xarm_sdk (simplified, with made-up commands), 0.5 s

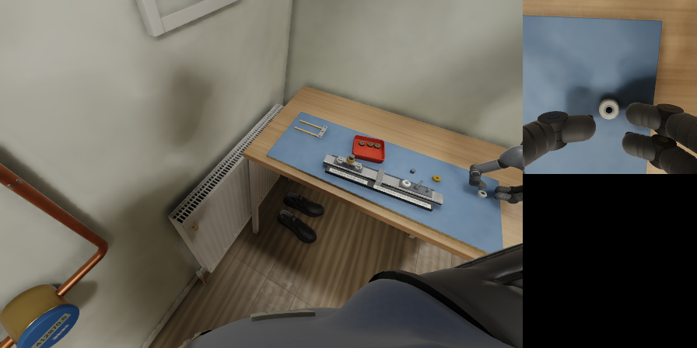R 326 -786 44, 0 0 -100, -74 -67 0, 25, tips 0 -25 158, 15 24 160, -15 23 160. Base. Camera 138 -16 606, 60 -17 -78, -26 -96 1
arm.set_servo_cartesian([326.3, -785.6, 43.9, 180.0, -0.3, -48.0])
arm.set_gripper_position(141)
arm.move_thumb(0.0, -24.5, 158.4)
arm.move_index(15.2, 23.5, 160.5)
arm.move_middle(-15.2, 22.9, 160.3)
base.move(0.0, 0.0, 0.0)

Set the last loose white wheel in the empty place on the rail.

arm.set_servo_cartesian([325.3, -783.5, 17.8, 180.0, -0.3, -48.0])
arm.set_gripper_position(140)
arm.move_thumb(0.0, -24.2, 158.6)
arm.move_index(15.2, 23.6, 160.4)
arm.move_middle(-15.2, 22.6, 160.3)
